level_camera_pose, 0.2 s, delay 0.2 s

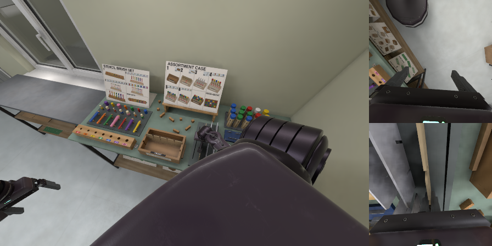R 127 784 411, 8 95 29, -97 0 26, 3. L -556 564 49, 0 100 0, -76 0 -65, 110. Base. Head -41 54. Camera 1632, 0 81 58, 100 0 0
R532696353508595529403500526003 L361641262500600500424500435110 B500500500 E500500

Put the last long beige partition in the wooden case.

R532692353508595529403500526000
